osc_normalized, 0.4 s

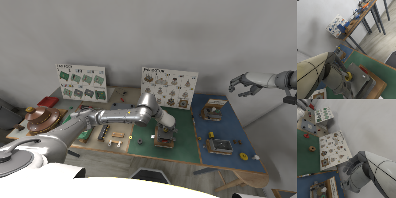R 542 -388 328, 26 -8 -96, 71 69 14, 24, tips 15 30 134, 25 70 135, 7 71 135, -11 44 71. L 391 -59 134, 14 -5 -99, 25 97 -2, 21, tips 16 -25 122, 17 -77 123, 7 -47 80, -11 -44 71. Base. Head 7 49. Camera 132 8 682, 65 9 -75, 13 -99 0

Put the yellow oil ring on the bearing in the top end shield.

[0.000, 0.000, 0.000, 0.000, 0.000, 0.000, 0.53, 0.000, 0.000, 0.000, 0.000, 0.000, 0.000, 0.000, 0.000, 0.000, 0.000, 0.000, 0.000, -0.008, 0.010, 0.186, 0.000, 0.000, 0.000, 0.61, 0.000, 0.000, 0.000, 0.000, 0.000, 0.000, 0.000, 0.000, 0.000, 0.000, 0.000, 0.000, 0.000, 0.000, 0.000, 0.000, 0.000]
